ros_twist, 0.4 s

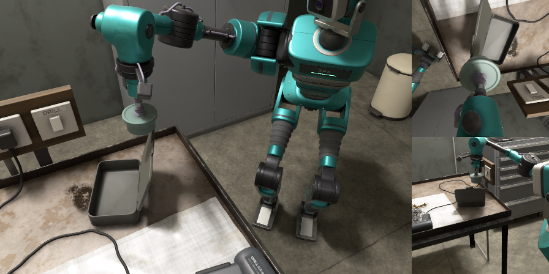R 576 -361 205, 10 -2 -100, 76 -64 9, 0. Camera 1067 -54 631, -72 -24 -65, -31 95 -1

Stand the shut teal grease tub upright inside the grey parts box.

twist: {linear: {x: 0.115, y: -0.068, z: -0.018}, angular: {x: -0.06, y: -0.15, z: 0.00}}
gripper: {position: 0.000}
